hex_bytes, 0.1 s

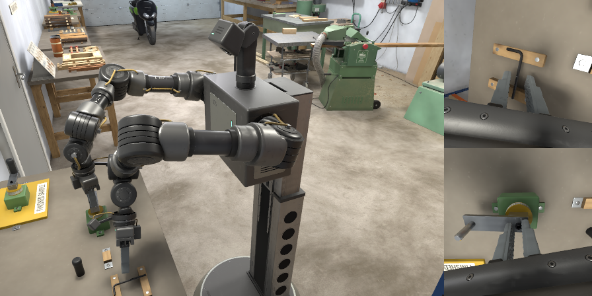R -444 700 863, 0 100 0, 58 0 -81, 14. L -280 752 633, 3 85 -52, -33 50 80, 24. Base. Camera 807, 0 50 87, 100 0 0

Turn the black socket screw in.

7FF7FC7F97FD804563C89800800800800800800C88800800800
